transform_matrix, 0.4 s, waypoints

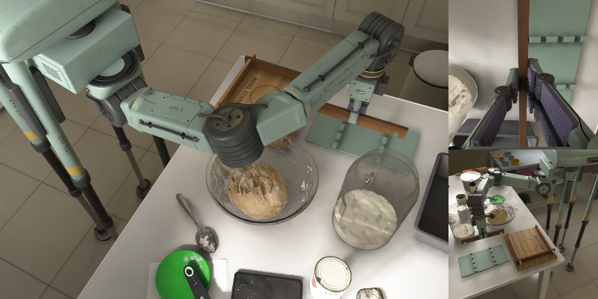R 693 332 152, 0 0 -100, -16 99 0, 9. Base. Camera 854 -354 912, -39 44 -81, 80 60 -6
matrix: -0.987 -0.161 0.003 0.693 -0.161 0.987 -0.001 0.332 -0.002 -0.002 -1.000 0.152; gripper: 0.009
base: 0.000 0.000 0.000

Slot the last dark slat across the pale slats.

matrix: -0.987 -0.161 0.003 0.693 -0.161 0.987 -0.001 0.332 -0.003 -0.001 -1.000 0.152; gripper: 0.000
base: -0.029 -0.008 0.002
